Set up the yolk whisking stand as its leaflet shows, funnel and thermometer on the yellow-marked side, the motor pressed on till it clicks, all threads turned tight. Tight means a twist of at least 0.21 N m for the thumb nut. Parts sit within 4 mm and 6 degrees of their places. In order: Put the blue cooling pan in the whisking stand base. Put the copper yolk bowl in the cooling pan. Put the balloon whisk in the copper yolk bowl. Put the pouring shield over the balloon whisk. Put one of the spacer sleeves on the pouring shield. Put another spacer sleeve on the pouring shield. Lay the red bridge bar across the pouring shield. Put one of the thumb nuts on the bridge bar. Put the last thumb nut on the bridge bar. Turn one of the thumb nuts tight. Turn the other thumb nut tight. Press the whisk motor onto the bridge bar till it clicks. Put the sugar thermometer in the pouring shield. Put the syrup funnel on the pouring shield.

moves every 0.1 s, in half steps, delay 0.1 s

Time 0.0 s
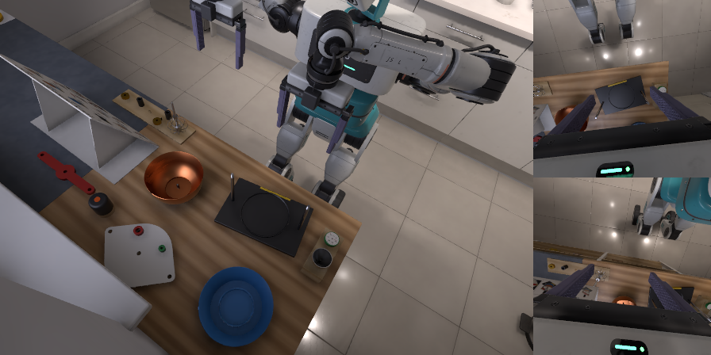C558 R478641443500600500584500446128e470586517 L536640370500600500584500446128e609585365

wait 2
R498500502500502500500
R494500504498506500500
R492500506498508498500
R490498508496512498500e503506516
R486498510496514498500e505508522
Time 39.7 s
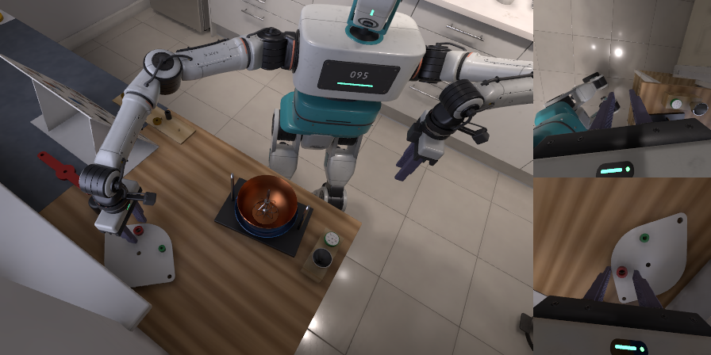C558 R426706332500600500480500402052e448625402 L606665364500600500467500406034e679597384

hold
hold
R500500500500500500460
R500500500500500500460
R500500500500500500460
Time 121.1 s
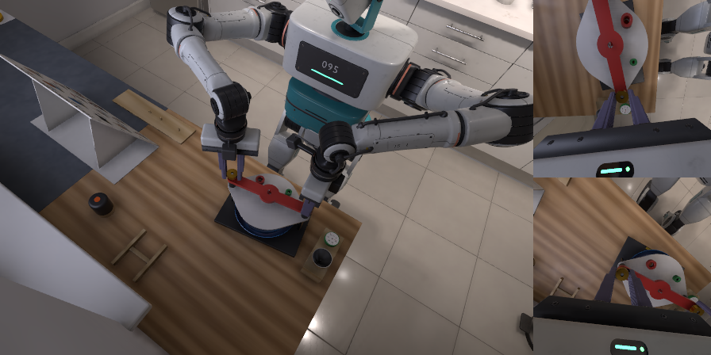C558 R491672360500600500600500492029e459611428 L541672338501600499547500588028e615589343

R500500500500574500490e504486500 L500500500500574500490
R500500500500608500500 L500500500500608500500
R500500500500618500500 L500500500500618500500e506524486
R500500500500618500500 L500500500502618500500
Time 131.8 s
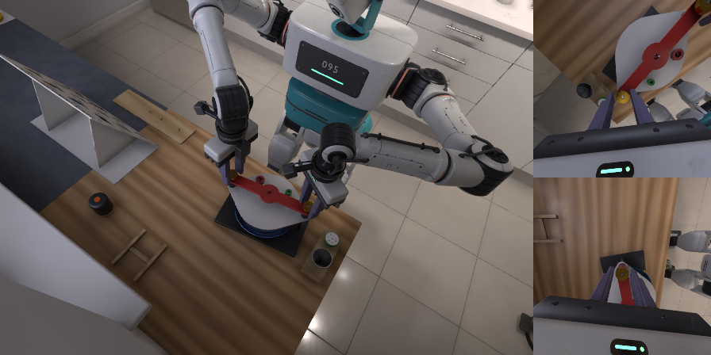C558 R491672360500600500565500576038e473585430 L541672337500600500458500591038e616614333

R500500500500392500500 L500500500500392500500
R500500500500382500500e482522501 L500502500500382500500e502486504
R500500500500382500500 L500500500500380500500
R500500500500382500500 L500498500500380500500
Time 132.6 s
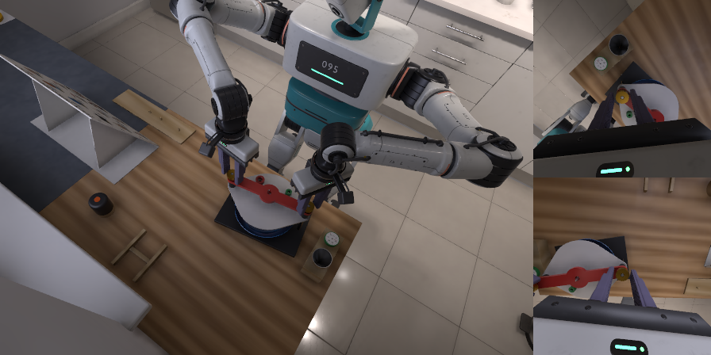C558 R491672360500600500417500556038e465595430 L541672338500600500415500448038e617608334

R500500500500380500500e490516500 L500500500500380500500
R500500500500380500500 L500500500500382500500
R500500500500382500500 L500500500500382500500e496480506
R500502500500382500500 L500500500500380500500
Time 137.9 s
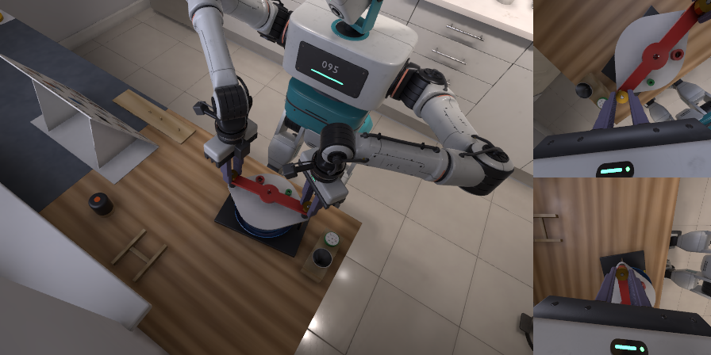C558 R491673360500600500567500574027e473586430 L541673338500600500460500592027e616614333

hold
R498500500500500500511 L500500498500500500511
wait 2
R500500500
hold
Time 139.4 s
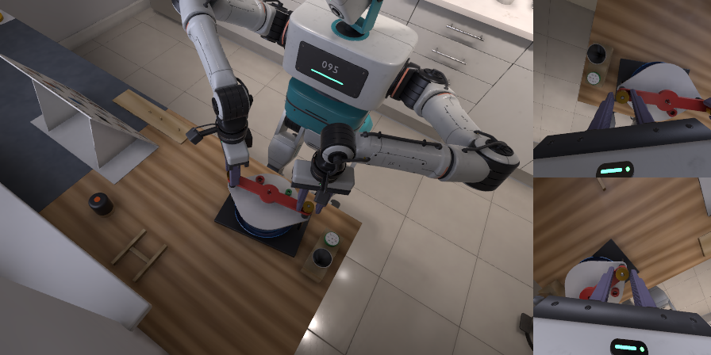C558 R491673360500600500460500592038e466593430 L541673337500600500400500501038e616611333

R500500500500382500500 L500500500500382500500
R500500500500382500500 L500500500500380500500e498482506
R500500500500380500500 L500500500500380500500
R500500500500380500500e492516498 L500500502500382500500
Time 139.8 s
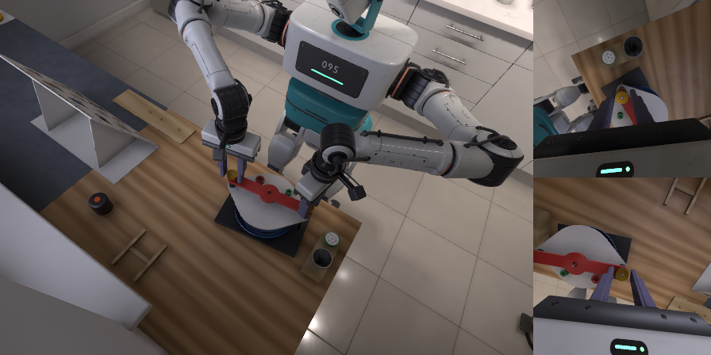C558 R491673360500600499404500527038e463598430 L541673337500600500437500422038e617607334

R500500500500382500500 L500500502500382500500
R500500500500382502500 L500500500500380500500e498482506
R500502500500380500500 L500500500500380500500
R500500500500380500500 L500500500500382500500e500480508
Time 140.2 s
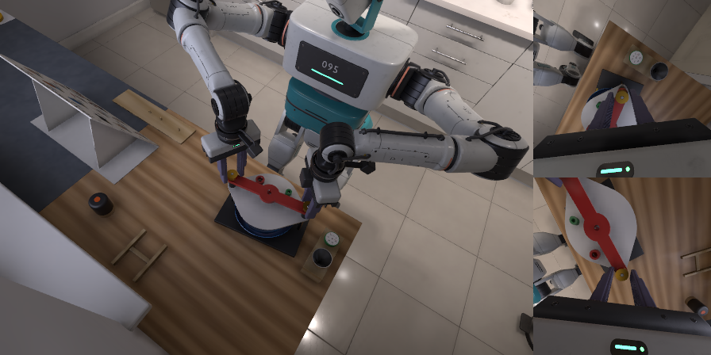C558 R491673360500600499419499441038e462602429 L541673338500600499521499402038e616603336

R500500500500382500500 L500500500500382500500
R500500500500382502500 L500498498500380500500e500480508
R500500500500382502500 L500500500500380502500
R500500500502380500500 L500500500500382502500e500478510
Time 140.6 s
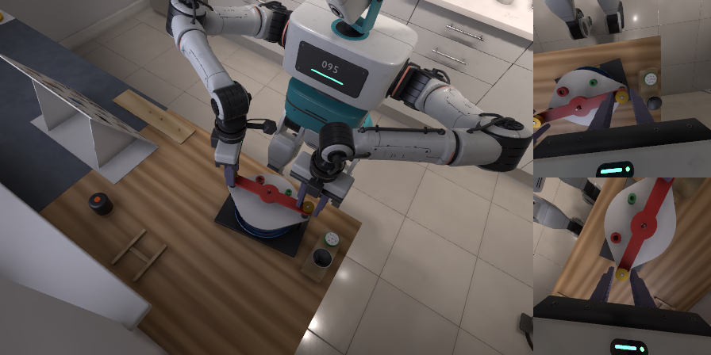C558 R491673360500600499495499400038e460606429 L541673338501600499590499455038e616599337

R500500500502380500500 L500500500502382500500
R500502500500382500500e500508498 L500498500500380500500e496476512
R500500500500382500500 L500500500500380500500
R500500500500380502500 L500500500500382500500e496474514
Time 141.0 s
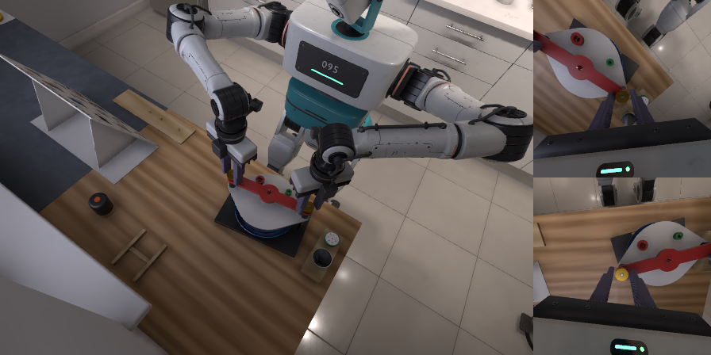C558 R491673360500600500575500434038e459609428 L541673337501600500591500542038e616595340

R500500500500406502500 L500500500500408500500
R500500500500456500500 L500500500500456500500
R500500500500490500500
hold
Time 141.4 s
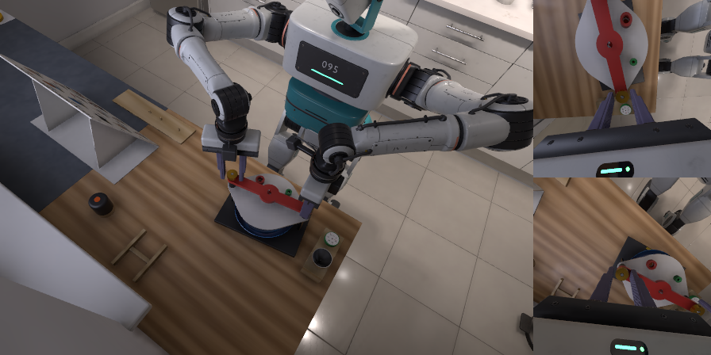C558 R491673360500600500600500493038e459611428 L541673337501600500547500588038e615591342

L500500500500500500500
hold
hold
R500500500500500500484 L500500500500500500484
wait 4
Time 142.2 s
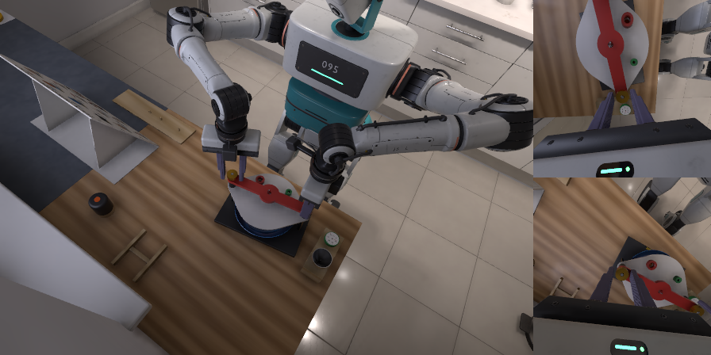C558 R491673360500600500600500493038e459611428 L541673337501600500547500588037e615591342

hold
hold
R500500500500500500491
R500500500500526500500 L500500500500528502490
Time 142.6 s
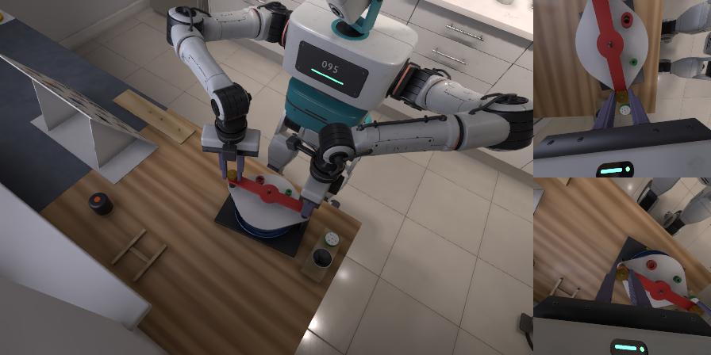C558 R491673360500600500600500493028e459611428 L542673338501600500547500588028e615591342

R500500500500574500500 L500500500500574502500
R500500500500608500500 L500500500500608500500e504520490
R500500500500618500500 L500500500500618500500
R500500500500618500500e504484502 L500500500500618500500
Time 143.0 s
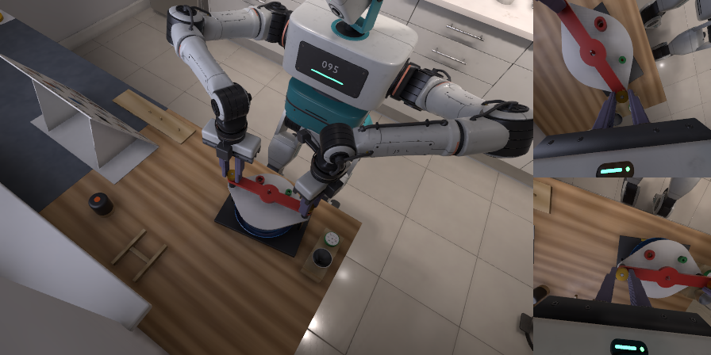C558 R491673360500600500579500439027e459610428 L541673338500600500588500547027e616595339

R500500500500620500500 L500500500500618500500
R500500500500620500500 L500500500500620500500e500518492
R502500498500618500500 L500500500500620500500
R502500498498618500500e506480504 L500500500500620500500
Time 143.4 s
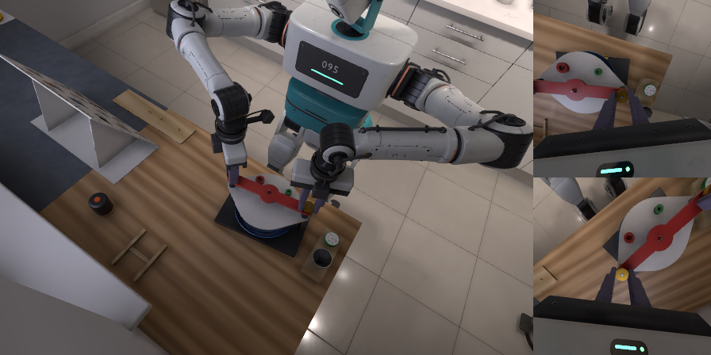C558 R491673360500600500513500401027e460607428 L541673338500600500596500471027e616599338

R502500498498620500500 L502500500500620500500
R502500498498620500500 L502500500500618500500e500514494
R500500498498620500500 L502500500500618500500
R500500498498618500500 L502500500500620500500
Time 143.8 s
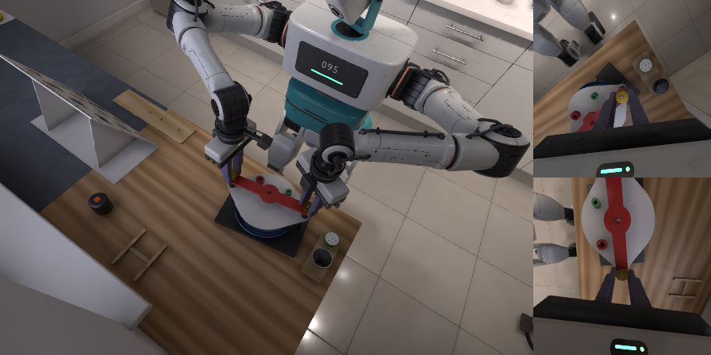C558 R491673360500600500430500428027e462603429 L541673338500600500538500407027e616603336

R500500498498618500500e508478504 L502500500500620500500e500516494
R500500498498620500500 L502500498500618500500
R500500498498620500500 L502500498500618500500e500512496
R500500498498620500500 L502500498500620500500
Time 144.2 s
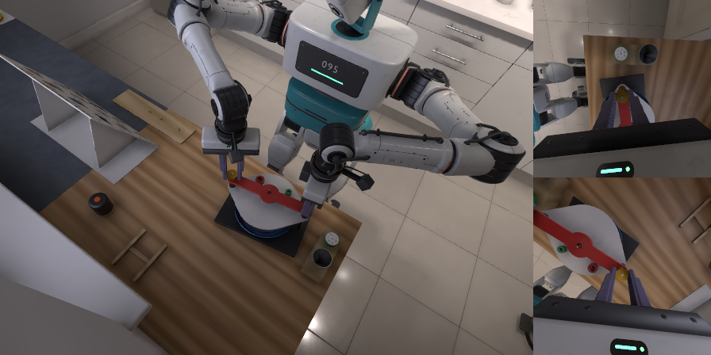C558 R491673360500600500402500521027e464598430 L541673338500600500442500419027e616607334

R500500498500618500500 L502500498500620500500
R500500498500618500500e516474501 L502500498500618500500e500512496
R500500498500620500500 L502500498500618500500
R500500498500620500500 L502500498500620500500
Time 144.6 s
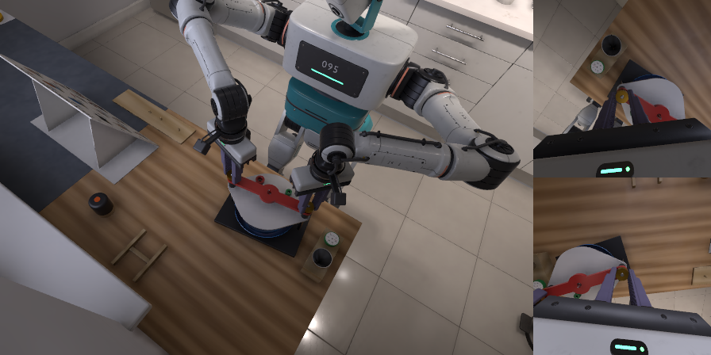C558 R491673360500600500445500583027e466594430 L541673338500600500401500484027e616610334

R500500498500620500500 L500500498500620500500e498510498
R500500498500618500500 L500500498500618500500
R500500498500618500500 L500500498500618500500
R500500498500592500500e522474499 L500500498500592500500e498506498
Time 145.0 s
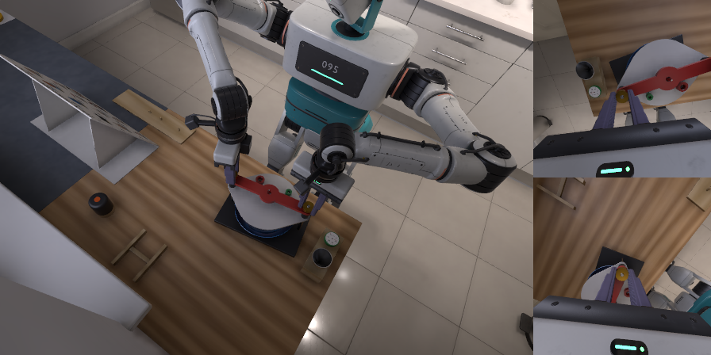C558 R491673360500600500531500595027e469589430 L541673338500600500425500567027e616613333

R500500498500546500500 L500500498500546500500
hold
hold
R500500500500500500511 L500500498500500500511
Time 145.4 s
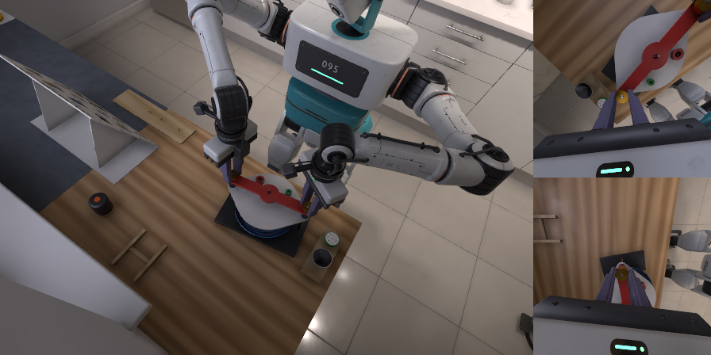C558 R491673360500600500568500574027e472586430 L541673338500600500460500592027e616614333

hold
hold
hold
hold
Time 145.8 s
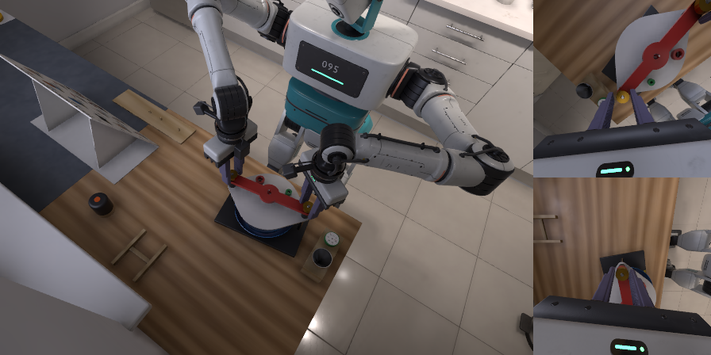C558 R491673360500600500568500574038e472586430 L542673337500600500460500592038e616614333

R500500500
R500500500500492500500 L500500502500492500500
R500500500500452502500 L500500500500452500500
R500500500500410502500 L500500500500412500500
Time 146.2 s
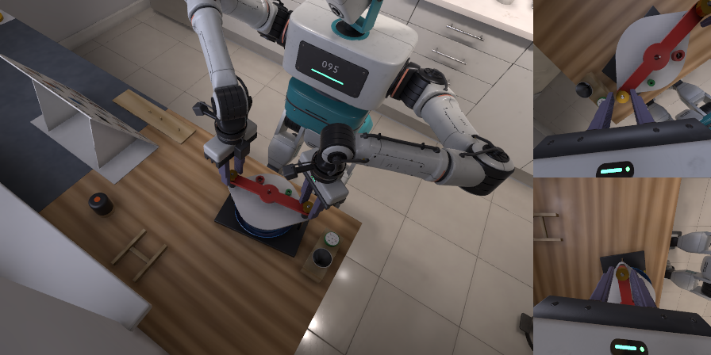C558 R491673360500600500556501583038e471587430 L542673337500600500447500585038e616614333

R500500500500392500500 L500500500500392500500e500486504
R498502500500390500500 L500500500500388500500
R500500500500388500500 L500500500500388500500
R500500500500388500500 L500502500500390500500e500484504
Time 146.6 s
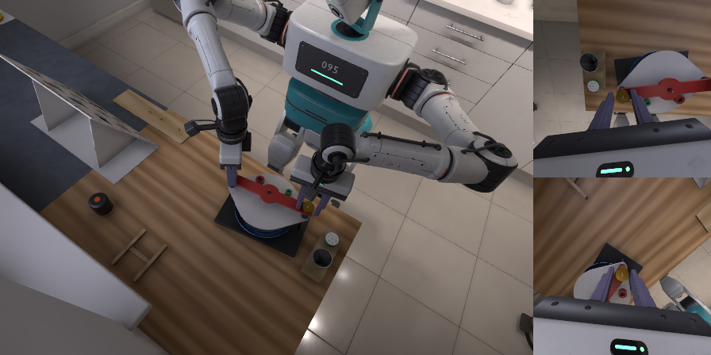C558 R491673360500600499487501599038e468591430 L541673337500600500404500529038e616612333

R500500500500388500500 L500502500500390500500
R500500500500388502500 L500498500500388500500
R500500500500388502500e492516498 L500500500500388500500e498486502
R500502500500388500500 L500500500500390500500
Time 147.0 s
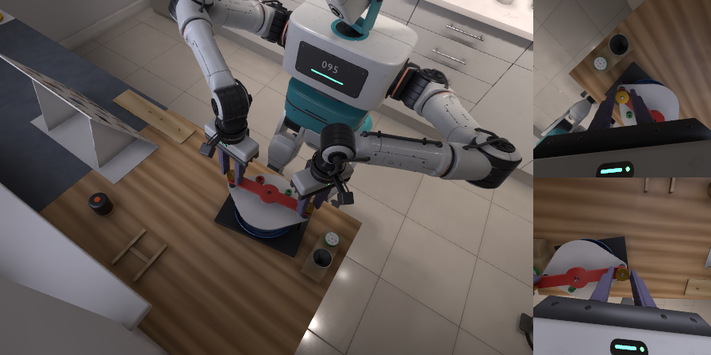C558 R491673360500600500417500556038e464597430 L541673337500600500415500448038e617609334

R500500500500388500500 L500500502500390500500
R500500500500388500500 L500500500500388500500e498482506
R500500500500388500500 L500500500500388500500
R500500500500390500500 L500498500500390500500
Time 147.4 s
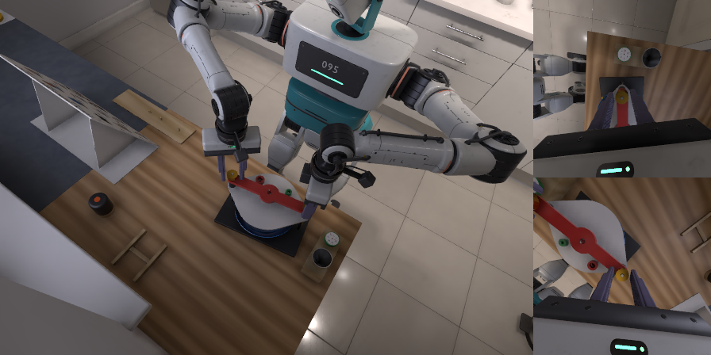C558 R491673360500600499403500476038e462601429 L541673337500600499481499402038e617606335

R500500500500390500500e496512496 L500500500500390500500e498484506
R500500500500388500500 L500500500500388500500
R500500500500388502500 L500500500500388500500e498484506
R500502500500388502500 L500500500500390500500
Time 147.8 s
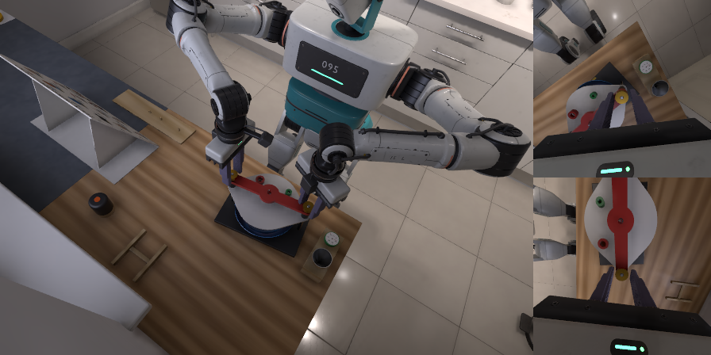C558 R491673360500600499453499412038e461604429 L542673338500600499560499420038e616602336

R500500500502388500500 L500500500500390500500e500480508
R500500500502388500500 L500500500500388502500
R500500500500388500500 L500500500500388502500e500478510
R500502500500388500500 L500500500500388500500
